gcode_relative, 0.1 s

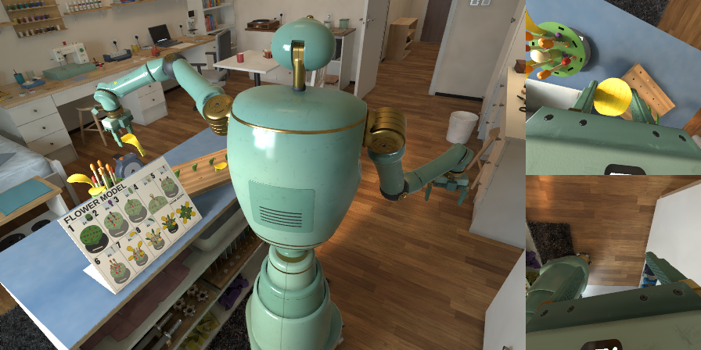R 350 -558 43, 0 -1 -100, 0 -100 1, 110. L 145 733 289, 13 5 -99, 98 -17 12, 55. Base. Camera -783 -187 876, 78 27 -57, 29 -95 -5

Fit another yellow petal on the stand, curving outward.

T2 G91 G1 X-5.8 Y15.7 Z5.6 A2.2 B-0.1 C-8.1 S44.7
